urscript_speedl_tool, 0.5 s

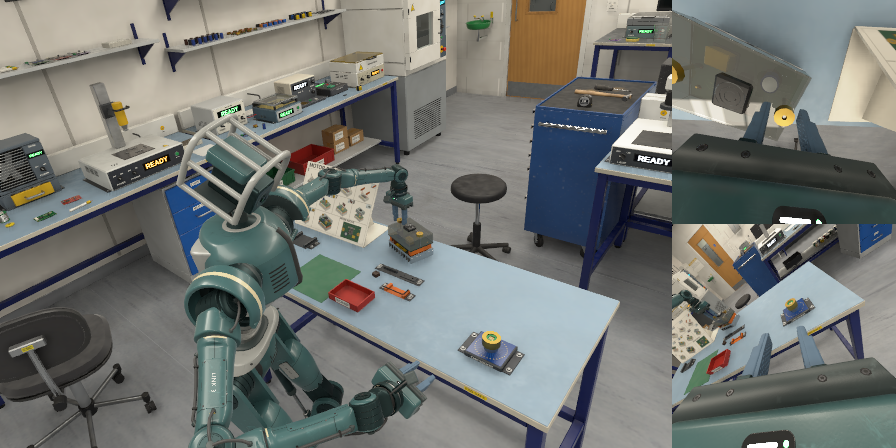R 100 870 784, 64 31 71, 63 32 -71, 36. L 151 986 1705, -1 100 0, -61 -1 79, 38. Base. Camera 1883, -6 50 87, 99 12 0

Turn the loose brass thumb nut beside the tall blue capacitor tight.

speedl(in_tool([0.000, 0.000, 0.000, 0.00, 0.00, 0.00]), a=5) # right
rq_move(171) # right
speedl(in_tool([-0.001, 0.001, -0.001, 0.00, 0.01, -2.03]), a=5) # left
rq_move(167) # left
set_base([0.000, 0.000, 0.000])
